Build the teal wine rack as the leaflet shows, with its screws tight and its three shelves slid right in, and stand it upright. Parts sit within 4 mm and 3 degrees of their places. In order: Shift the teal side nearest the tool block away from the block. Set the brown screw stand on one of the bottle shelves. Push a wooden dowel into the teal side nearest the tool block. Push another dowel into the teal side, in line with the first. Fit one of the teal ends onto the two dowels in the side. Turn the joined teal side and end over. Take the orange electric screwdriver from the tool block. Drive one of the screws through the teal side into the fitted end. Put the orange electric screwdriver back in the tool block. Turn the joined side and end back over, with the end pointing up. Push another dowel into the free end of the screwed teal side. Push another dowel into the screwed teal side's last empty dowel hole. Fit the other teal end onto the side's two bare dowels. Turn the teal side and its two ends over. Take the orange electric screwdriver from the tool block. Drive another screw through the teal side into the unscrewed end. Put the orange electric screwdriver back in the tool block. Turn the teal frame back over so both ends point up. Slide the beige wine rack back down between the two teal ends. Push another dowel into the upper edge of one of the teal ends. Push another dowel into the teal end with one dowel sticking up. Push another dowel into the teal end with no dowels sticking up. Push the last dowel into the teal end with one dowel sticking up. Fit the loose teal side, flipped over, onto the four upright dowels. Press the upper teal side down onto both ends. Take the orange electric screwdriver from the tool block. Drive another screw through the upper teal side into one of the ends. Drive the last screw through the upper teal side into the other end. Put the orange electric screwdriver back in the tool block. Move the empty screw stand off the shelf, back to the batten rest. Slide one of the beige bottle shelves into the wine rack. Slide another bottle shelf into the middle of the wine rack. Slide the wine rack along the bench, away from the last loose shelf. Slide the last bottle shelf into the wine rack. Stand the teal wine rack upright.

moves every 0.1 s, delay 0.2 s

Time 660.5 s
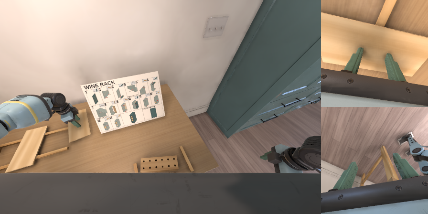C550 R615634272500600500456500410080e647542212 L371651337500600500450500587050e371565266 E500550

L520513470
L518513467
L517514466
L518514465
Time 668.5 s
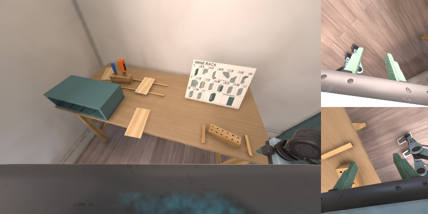C550 R616635279501600500456501410080e648538224 L373640226500600500466500594050e363509219 E500550

hold
hold
hold
hold
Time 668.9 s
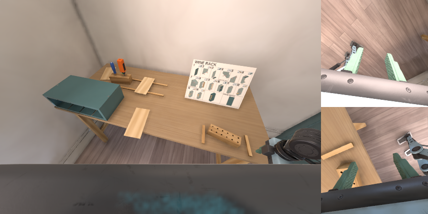C550 R616635279501600500456500410080e647538223 L373640226500600500465500594050e363509219 E500550

hold
L500501502
L500503508502503500500
L501506518505507499500
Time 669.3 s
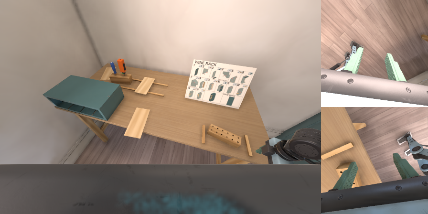C550 R615635279501600500456500410080e647538223 L373640226500600500465500594050e362509219 E500550

L502509531508512498500
L504511543511516498500
L507513554513519499500
L511513561516521499500
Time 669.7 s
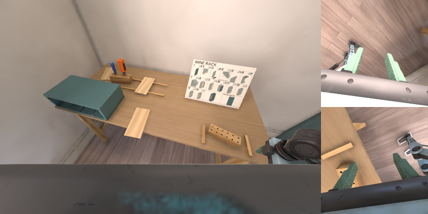C550 R615635279501600500456500410080e647538223 L374643236503600508478492597050e360514219 E500550

L515513564517522500500
L519512567519522502500e491537507
L524510569520521503500
L528507570521520504500
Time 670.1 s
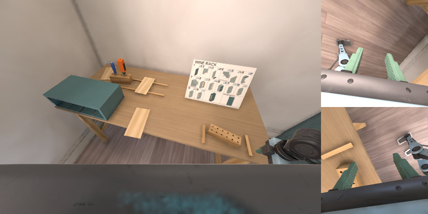C550 R616635279501600500456500410080e647538223 L379649262509595530508470595050e356528222 E500550

L532502572523519505500
L535498571525516505500
L539495565525512505500
L545494553523507504500
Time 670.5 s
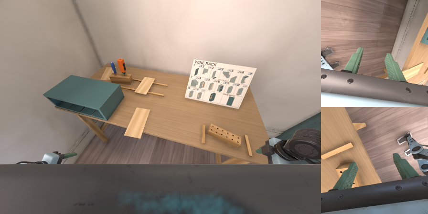C550 R616635279501600500456500410080e647538223 L392651292517582555536443574050e355547226 E500550

L549494539521502501500
L553493525520499498500
L555489515520496494500e514543514
L555482508519495491500e515537515
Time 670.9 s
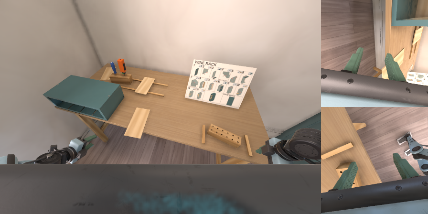C550 R616635279501600500456500410080e647538223 L411649313519561577544425549050e358567232 E500550

L553476505519496488500e516533515
L549473501518496486500e516530513
L543470498517497486500e516527512
L538469495516498486500e515523510
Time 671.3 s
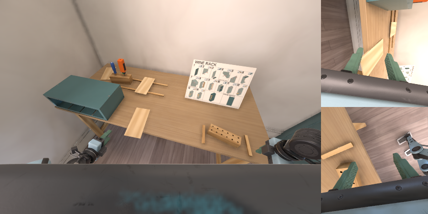C550 R615635279501600500456500410080e647538223 L434641316521534592529408528050e365582238 E500550

L531472494514498486500e514520509
L525475495511498488500e513515508
L519481495508499491500e510511506
L512486496506500493500e507508504
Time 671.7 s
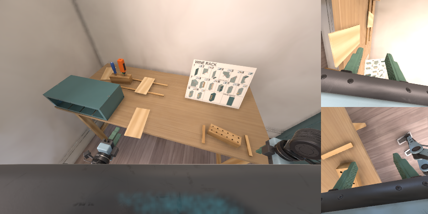C550 R616635279501600500456500410080e647538223 L449628314521509597509401507050e371590242 E500550

L506493497503500496500e503505502
Le501502501
hold
hold
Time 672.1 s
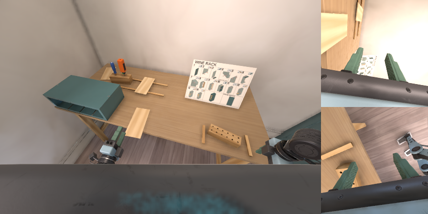C550 R616635279501600500456500410080e647538223 L454623312521500598500400500050e373592243 E500550

L500500500
L500502500500500500497
L500508500
L500518500
L500532500
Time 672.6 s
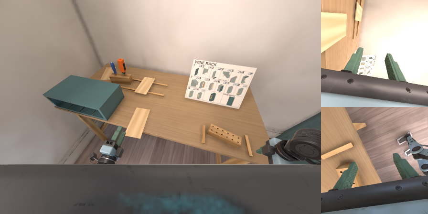C550 R616635279501600500456500410080e647538223 L454623312521500598500400500047e373593243 E500550

L500544500500500500495e515517501
L500550500e519520502
L500552500e521521502
L500552500500500500500e523522501
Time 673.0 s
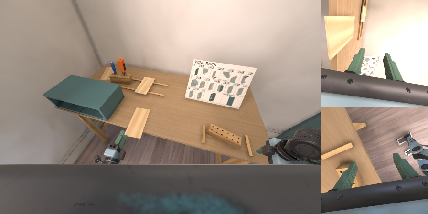C550 R615635279501600500456500410080e647538223 L454638313521500598500400500042e379600243 E500550

L500546500e523520501
L500534500e518514501
L500521500
L500510500
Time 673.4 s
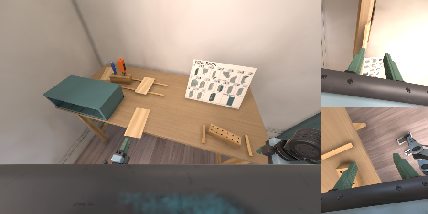C550 R615635279501600500456500410080e647538223 L454659313521499598500400499042e388608244 E500550

hold
hold
hold
L501500503
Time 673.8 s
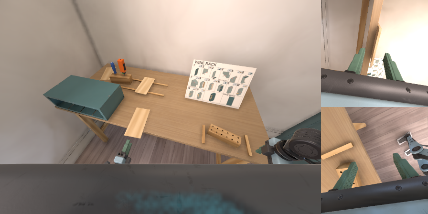C550 R615635279501600500456500410080e647538223 L454663313521500598500400500042e389609244 E500550

L503499508
L506498514
L508497519
L508498521
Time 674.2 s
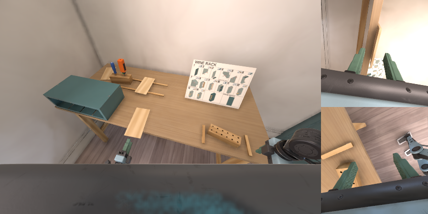C550 R615635279501600500456500410080e647538223 L455663316521500598500400500042e390609246 E500550

L506499522
L505500521
L505499519
L503499514
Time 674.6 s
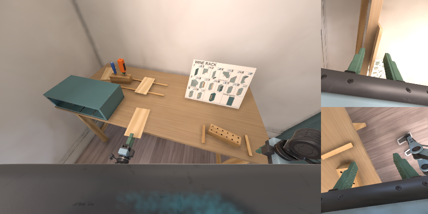C550 R616635279501600500456500410080e647538223 L458662325521500598500400500042e394610250 E500550

L501500509
hold
L501500501
hold
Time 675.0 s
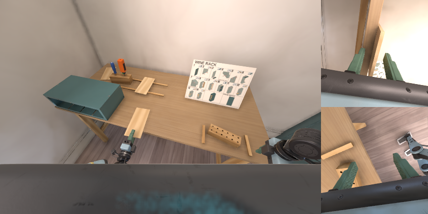C550 R616635279501600500456500410080e647538223 L459662330521500598500400500042e395610251 E500550

L500500500
L499500500500500500460
L500500500500500500460
L500500500500500500467
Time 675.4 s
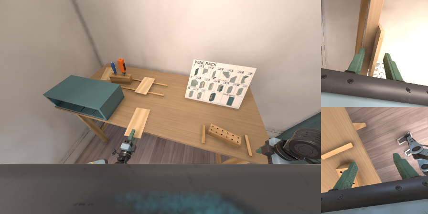C550 R615635279501600500456500410080e647538223 L459662330521500598500400500033e395610252 E500550

hold
hold
hold
hold
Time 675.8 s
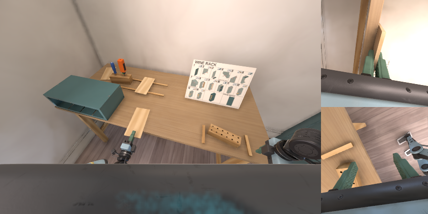C550 R615635279501600500456500410080e647538223 L459662330521500598500400500005e395610252 E500550

hold
L499494498
L497489494
L490485484e483491494
L483484473e476487489
L478487464
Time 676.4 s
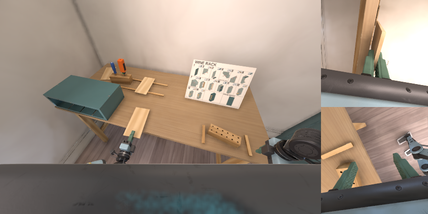C550 R615635279501600500456500410080e647538223 L457658326521500598500400500005e391608250 E500550

L475490458
L474492456
L474492456
L474492457
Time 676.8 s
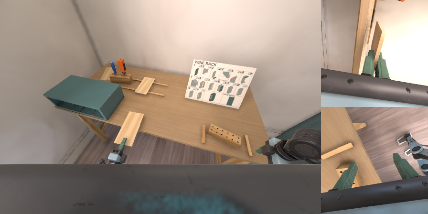C550 R616635279501600500456500410080e647538223 L447653309521501598500400500005e380601241 E500550

L472492459501500501500
L469494468503500506500e483481488
L466495481504500512500
L461497495506501518500
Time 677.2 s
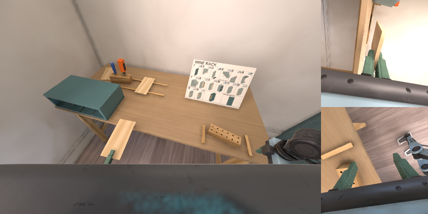C550 R616635279501600500456500410080e647538223 L434650292521500598504400499005e371593233 E500550

L457499505507501523500
L456500509508500526500
L456500510508500526500
L456499510508500525500
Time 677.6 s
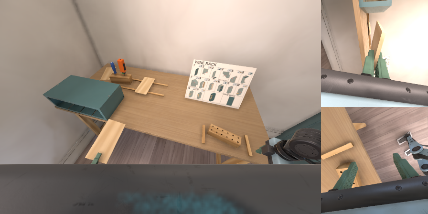C550 R616635279501600500456500410080e647538223 L417650293522497597535407490005e365585231 E500550

L456499510508499525500
L456500509509499526500
L457500509509499526500
L456499510508499525500
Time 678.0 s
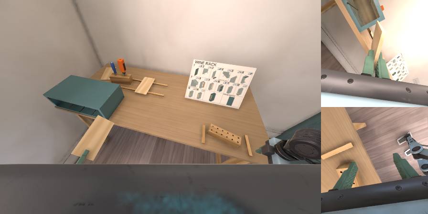C550 R616635279501600500456500410080e647538223 L398650297524494597567429479005e363580231 E500550

L456499510508499525500
L456499509508499525500e500500505
L457500509509498525500e503503506
L458499509509498525500
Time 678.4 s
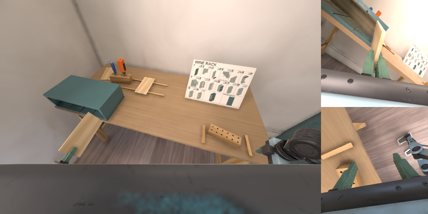C550 R616635279501600500456500410080e647538223 L379649301526492596588462473005e362578232 E500550

L462499508508498523500
L471500506506499517500
L482500504504499510500
L491500502502499505500
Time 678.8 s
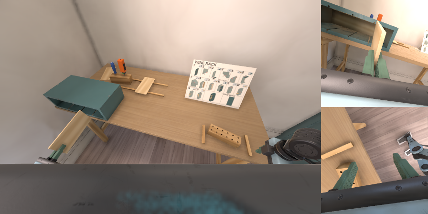C550 R616635279501600500456500410080e647538223 L363650304527490596596495472005e364582234 E500550

L497500501
hold
hold
L502499506
L503499511500501499500
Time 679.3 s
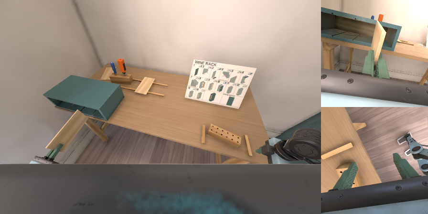C550 R615635279501600500456500410080e647538223 L361650305527489596596500473005e365583234 E500550

L504500515
L504500515
L504500513
L503502509
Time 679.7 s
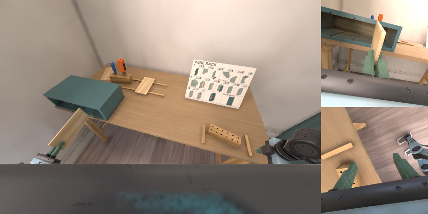C550 R616635279501600500456500410080e647538223 L362650310528489595596499472005e366584236 E500550

L502505504
L501506501
L502504499
L503503499499500500500
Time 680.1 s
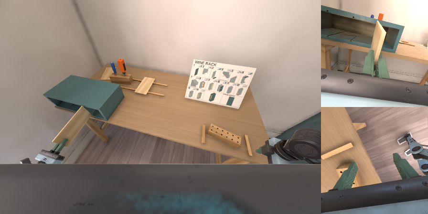C550 R616635279501600500456500410080e647538223 L363651313528489595596499472005e367586237 E500550

L503502499
L503502499498501500500
hold
L502499500
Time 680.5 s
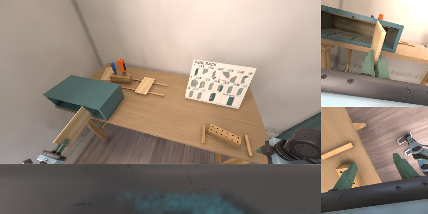C550 R615635279501600500456500410080e647538223 L364652313527488595596499472005e367587237 E500550

L501499501499501500500
L499499501
L498498501498501501500
L499496502496501501500
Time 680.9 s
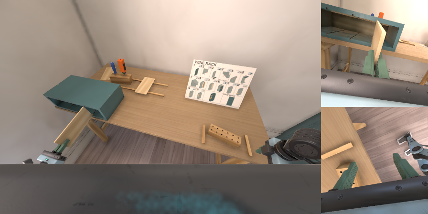C550 R615635279501600500456500410080e647538223 L364652313528490596596499472005e367586237 E500550

L500495502496500501500
L501496502496500501500
L501496503
L500498503498500501500
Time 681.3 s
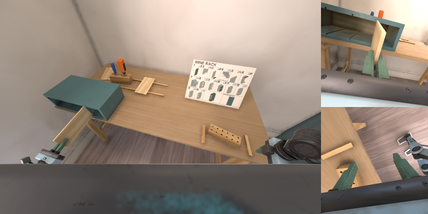C550 R616635279501600500456500410080e647538223 L364650313528494596596499472005e364581237 E500550

L500499502
hold
L500500501
hold
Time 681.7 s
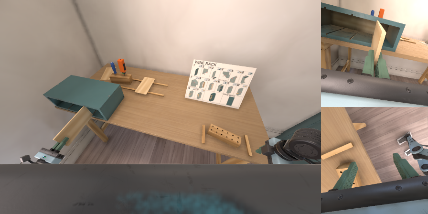C550 R615635279501600500456500410080e647538223 L364649314528496596596499472005e363580236 E500550

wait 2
L501499504499500500500
L502498509498500500500
L504496514
L506496519498500501500
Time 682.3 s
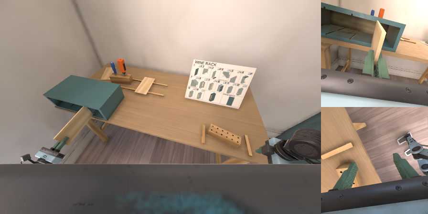C550 R615635279501600500456500410080e647538223 L365648316528497596596499472005e363579237 E500550

L508496527498500501500
L509497534
L511498539
L511498540
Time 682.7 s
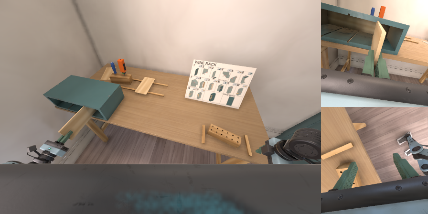C550 R616635279501600500456500410080e647538223 L368647327529500596596499471005e364579240 E500550

L512498541
L512498541
L512498541
L511498541
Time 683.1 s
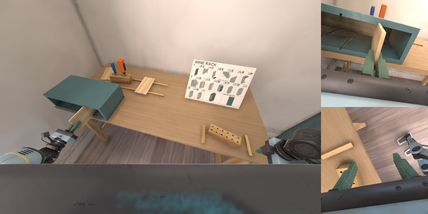C550 R615635279501600500456500410080e647538223 L373647345529501596596499471005e369583249 E500550

L511498541
L511498539
L508498532
L506497523
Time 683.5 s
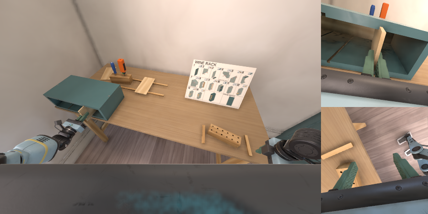C550 R616635279501600500456500410080e647538223 L378647362529501596596499471005e378589260 E500550

L503496514
L502496510
L501496507
L501496505
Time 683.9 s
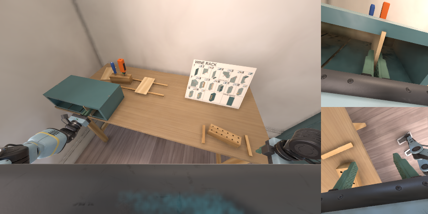C550 R616635279501600500456500410080e648538223 L380647369529500596596499471005e384591266 E500550

L500496504
hold
hold
L500496501500500500500
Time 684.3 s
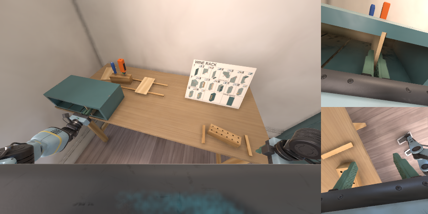C550 R616635279501600500456501410080e648538223 L381647370528500596596499472005e386592267 E500550

hold
hold
L501498500
hold
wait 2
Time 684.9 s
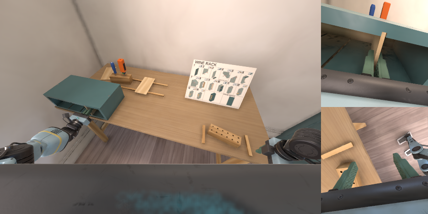C550 R616635279501600500456500410080e648538223 L381647370528500596596499472005e385592267 E500550

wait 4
L501498500500500500525
L500499500
L500501500
hold
hold
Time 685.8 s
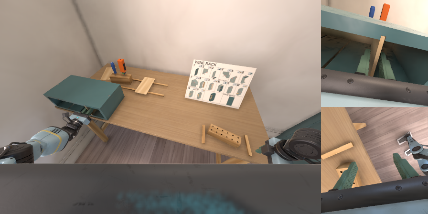C550 R615636279501600500456500410080e647538223 L380646371528500596596499472030e385592267 E500550

L499500499
hold
L498500495
L497500489
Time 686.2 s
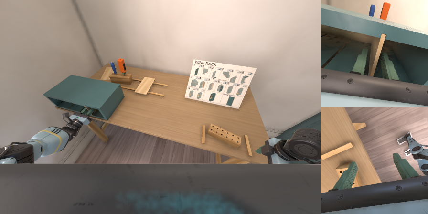C550 R615636279501600500456500410080e647538223 L380646370528500596596499472030e385591267 E500550

L493500477
L491499465499500499500
L494494463496500496500
L502488468491500492500
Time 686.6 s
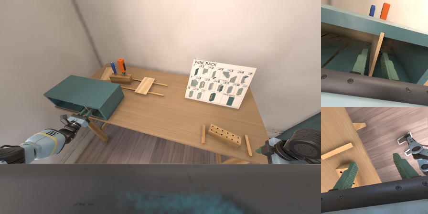C550 R615635279500600500456500410080e647538223 L378646363528501596596499472030e377588259 E500550

L511482476486500487500
L517477483483500484500
L521475486481499482500
L522476486480498482500
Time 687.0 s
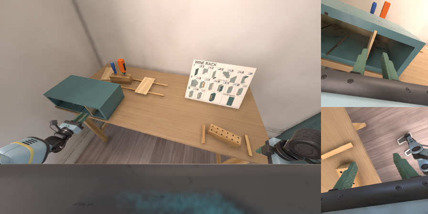C550 R616635279501600500456500410080e647538223 L380641351528512595595481474030e364574247 E500550

L522477486480497482500
L522477486480495483500
L519482488483495486500
L515487491488497490500
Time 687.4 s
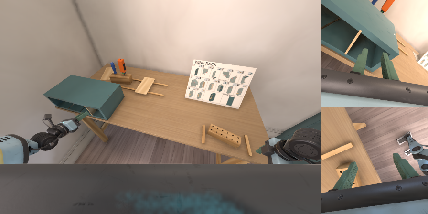C550 R616635279501600500456500410080e647538223 L389630345530531590586451489030e358560238 E500550

L511491493491497492500
L509492494491496493500
L509492494491497493500
L508492495492497493500
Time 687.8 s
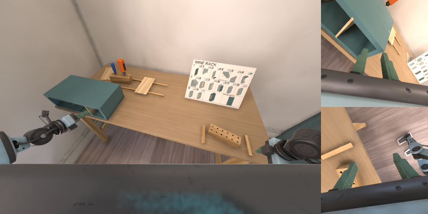C550 R615635279501600500456500410080e647538223 L395625340530543585578438504030e356555235 E500550

L507494495493496494500
L508495495493496495500
L507495495493497495500
L506494495493497495500
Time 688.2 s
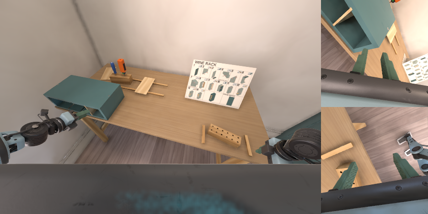C550 R615635279501600500456500410080e647538223 L399622338530550581572432516030e356552234 E500550

L507494494493496495500
L509494493492495494500
L511494492490494493500
L512492492488494492500
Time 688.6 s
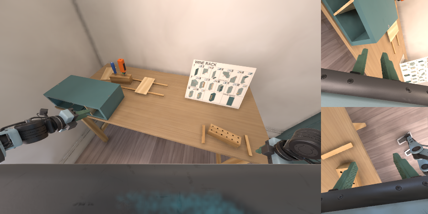C550 R616635279501600500456500410080e647538223 L402619336530556577565429526030e355550233 E500550

L514491490486492491500
L518489487484489490500
L521489484481486489500
L522489483480485489500
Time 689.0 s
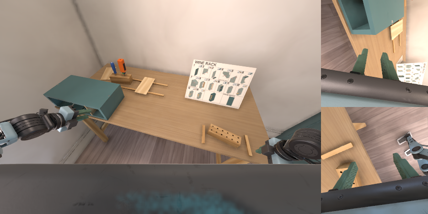C550 R616635279501600500456500410080e647538223 L407616332529566569553429546030e355548233 E500550

L521490484481485490500
L521491485481484491500
L521492485481483492500e503494519
L521493484481482493500
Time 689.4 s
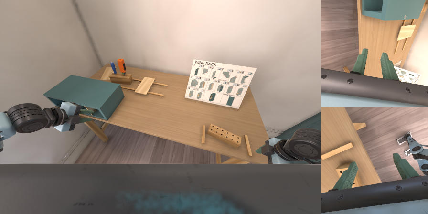C550 R616635279501600500456500410080e647538223 L416611324526580554529440575030e356547237 E500550

L521493484481482494500
L521495483481482495500
L520495484482481496500
L520496485482480497500
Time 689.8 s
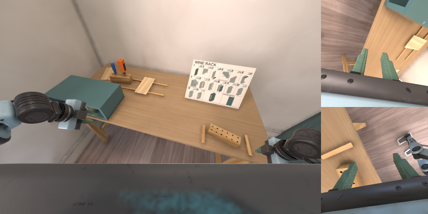C550 R615636279501600500456500410080e647538224 L425608318522591536501463593030e358545247 E500550

L521498484483480498500
L520498485484481499500e511493527
L516499487486484500500e510493523
L511499491490489500500e508496516
